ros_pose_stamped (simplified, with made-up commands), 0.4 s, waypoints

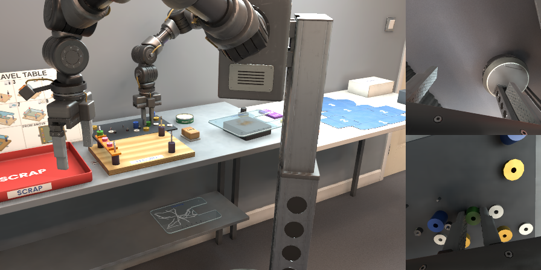R 490 -338 877, 0 0 -100, -75 -66 0, 22. L 396 494 1102, 0 0 -100, 0 -100 0, 110. Base. Camera 7 1233 1453, 14 -92 -36, -99 -16 2
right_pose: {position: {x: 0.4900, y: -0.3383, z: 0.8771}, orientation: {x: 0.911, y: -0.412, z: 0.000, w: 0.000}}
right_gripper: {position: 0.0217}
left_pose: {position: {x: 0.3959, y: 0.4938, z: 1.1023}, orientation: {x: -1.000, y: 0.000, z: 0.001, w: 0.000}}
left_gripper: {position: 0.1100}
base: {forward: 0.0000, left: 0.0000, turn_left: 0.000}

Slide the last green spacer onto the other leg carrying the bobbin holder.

right_pose: {position: {x: 0.4901, y: -0.3337, z: 0.9010}, orientation: {x: 0.911, y: -0.412, z: 0.000, w: 0.001}}
right_gripper: {position: 0.0158}
left_pose: {position: {x: 0.3960, y: 0.4939, z: 1.1023}, orientation: {x: -1.000, y: 0.000, z: 0.000, w: 0.000}}
base: {forward: 0.0002, left: 0.0000, turn_left: 0.000}
